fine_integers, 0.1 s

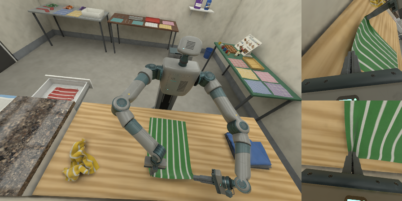R 753 -146 861, 25 0 -97, 1 100 0, 3. L 758 155 861, -11 -74 -67, -68 -43 59, 2. Base. Camera 856 -241 1752, -63 3 -77, -8 99 11
75345,-14552,86102,160,28893,9,280,75789,15547,86086,21317,-9020,2550,172,0,0,0

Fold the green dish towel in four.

75823,-14590,85497,144,28983,-45,536,76186,15477,85558,21983,-7238,2074,0,-16,-4,1
